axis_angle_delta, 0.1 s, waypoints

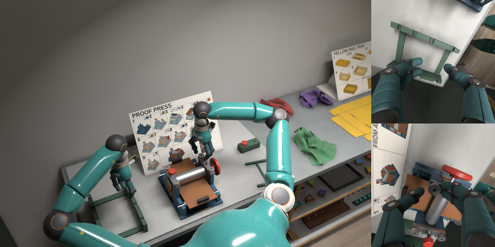R 476 -182 165, 1 -1 -100, -96 -29 0, 34, tips 0 -26 146, 12 25 147, -12 25 147. L 454 184 181, -1 -1 -100, -98 -20 1, 42, tips 0 30 146, 12 -29 146, -12 -29 146. Base. Camera -371 443 1177, 65 -42 -63, -54 -84 0

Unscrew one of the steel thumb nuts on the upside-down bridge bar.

right position: 0.0 -0.1 0.0; rotation: 0.02 0.00 -1.00 16.6; gripper: 3.4; thumb: 0.0 0.0 0.0; index: 0.0 0.0 0.0; middle: 0.0 -0.1 0.0
left position: 0.0 0.0 0.0; rotation: 0.18 -0.43 -0.88 0.8; thumb: 0.0 0.0 0.0; index: 0.0 -0.1 0.0; middle: 0.0 0.0 0.0
base: 0.0 0.0 0.0
